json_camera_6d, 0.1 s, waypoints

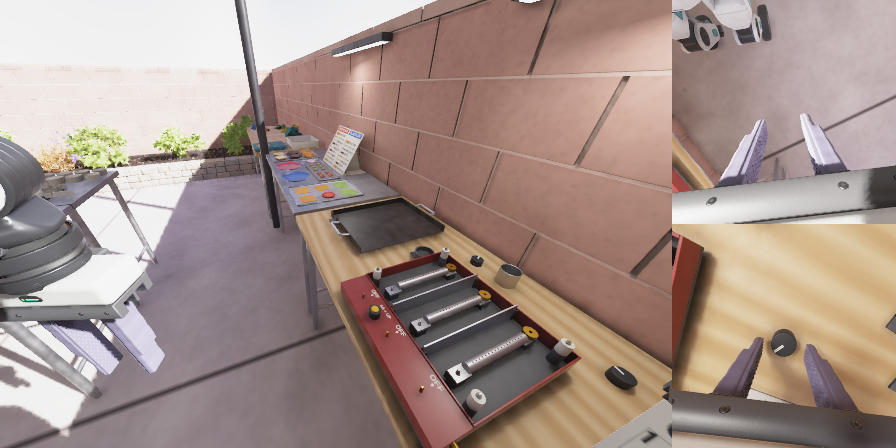R 487 365 327, 0 85 52, 60 42 -68, 56. L -278 184 304, 0 85 53, -100 2 -3, 47. Base. Camera 1381, 0 -85 -52
{"right": {"position": [0.487, 0.365, 0.327], "rotation": [0.802, -0.315, 0.508, 0.597, 0.420, -0.683], "gripper": 0.056}, "left": {"position": [-0.278, 0.184, 0.304], "rotation": [0.033, 0.527, -0.849, -0.999, 0.016, -0.029], "gripper": 0.047}, "base": [0.000, 0.000, 0.000]}

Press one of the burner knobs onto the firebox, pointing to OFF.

{"right": {"position": [0.487, 0.383, 0.338], "rotation": [0.802, -0.315, 0.507, 0.597, 0.421, -0.683], "gripper": 0.056}, "left": {"position": [-0.278, 0.184, 0.304], "rotation": [0.032, 0.528, -0.848, -0.999, 0.014, -0.029], "gripper": 0.047}, "base": [0.000, 0.000, 0.000]}
